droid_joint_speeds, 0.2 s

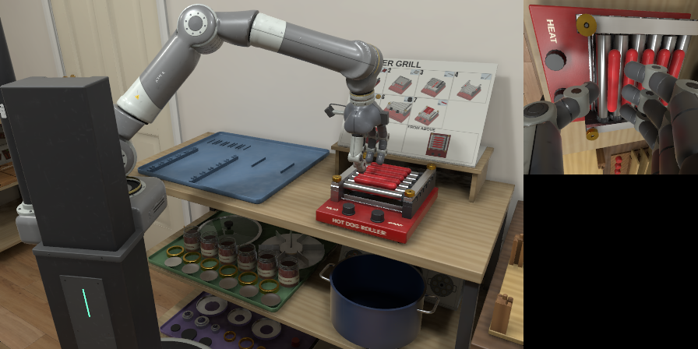R joints 57 38 -37 76 12 82 -99, 228 -644 167, 21 -9 -97, 89 -39 23, 27, tips 0 -26 176, 30 24 178, 0 24 178, -30 24 178. Torso joints 696. Base. Camera -938 -619 620, 90 20 -39, 20 -98 -5

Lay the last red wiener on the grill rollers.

[-0.08, -0.02, -0.04, -0.08, -0.16, 0.14, 0.08, 0.71, 0.000, -0.059, 0.000, 0.000, 0.058, 0.000, 0.000, 0.061, 0.000, 0.000, 0.054, 0.000, 0.000, 0.000, 0.000, 0.00]
